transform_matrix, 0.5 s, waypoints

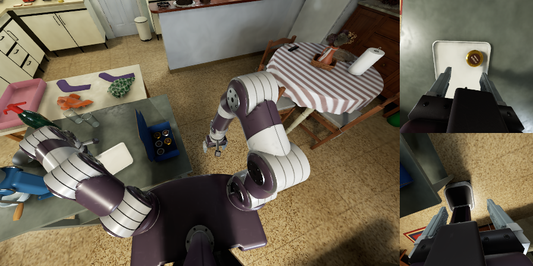R 318 -146 169, 0 0 -100, 0 -100 0, 94. L 397 582 103, -8 15 -99, 94 33 -2, 69. Base. Camera 10 -10 856, 52 -9 -85, -17 -99 0
right matrix: 1.000 0.000 -0.001 0.318 0.000 -1.000 0.000 -0.146 -0.001 0.000 -1.000 0.169; gripper: 0.094
left matrix: -0.326 0.942 -0.076 0.397 0.931 0.334 0.149 0.582 0.166 -0.022 -0.986 0.103; gripper: 0.069
base: 0.000 0.000 0.000

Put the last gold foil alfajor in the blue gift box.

right matrix: 1.000 0.000 -0.002 0.318 0.000 -1.000 0.000 -0.147 -0.002 0.000 -1.000 0.169
left matrix: -0.341 0.938 -0.057 0.411 0.924 0.346 0.165 0.616 0.175 0.004 -0.985 0.083
